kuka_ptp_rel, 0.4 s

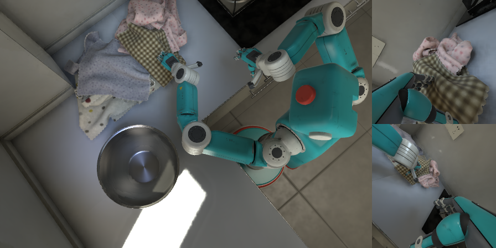R joints 126 11 -77 109 -94 103 -84, 298 40 214, 0 0 -100, 100 0 0, 63, tips 10 -8 81, 14 69 82, 3 70 83, -8 70 80, -19 69 68. L joints 100 46 -103 85 48 -43 60, 505 173 58, 26 -1 -97, -96 4 -26, 63, tips 10 8 81, 14 -69 82, 3 -70 83, -8 -70 80, -19 -69 68. Torso joints 276. Camera 150 378 1038, 15 -11 -98, -63 -78 -1

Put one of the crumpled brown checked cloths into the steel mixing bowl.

R: PTP_REL {A1 0.03, A2 -0.04, A3 0.02, A4 0.02, A5 0.03, A6 0.03, A7 0.06}
L: PTP_REL {A1 -5.58, A2 -3.52, A3 0.28, A4 -7.18, A5 -3.01, A6 4.86, A7 0.96}
